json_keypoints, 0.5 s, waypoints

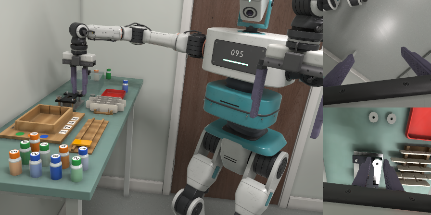R 418 -575 63, 0 0 -100, -60 80 0, 33. L 445 294 229, 0 0 -100, 0 100 0, 128. Base. Camera 1091 481 457, -71 -61 -34, -67 73 9
{"right": {"points": [418.5, -575.5, 182.6, 434.0, -596.7, 62.6, 402.4, -554.0, 62.7]}, "left": {"points": [445.1, 293.7, 349.1, 445.2, 367.8, 229.2, 445.2, 219.8, 229.1]}, "base": [0.0, 0.0, 0.000]}

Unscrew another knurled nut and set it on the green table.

{"right": {"points": [418.7, -575.3, 182.6, 422.3, -584.5, 62.6, 414.1, -566.2, 62.7]}, "left": {"points": [445.2, 293.7, 349.3, 445.3, 367.8, 229.3, 445.2, 219.8, 229.3]}}
